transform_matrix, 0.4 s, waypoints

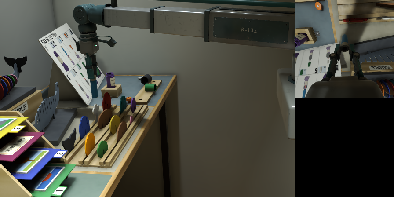R 814 -263 149, 1 0 -100, 3 100 0, 23. Base. Camera 259 1172 540, 22 -92 -32, -98 -21 -7
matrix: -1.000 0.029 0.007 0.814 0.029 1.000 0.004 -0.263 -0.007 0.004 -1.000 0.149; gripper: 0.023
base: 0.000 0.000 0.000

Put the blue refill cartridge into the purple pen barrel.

matrix: -0.989 0.150 0.001 0.809 0.150 0.989 0.002 -0.412 -0.001 0.002 -1.000 0.213; gripper: 0.020
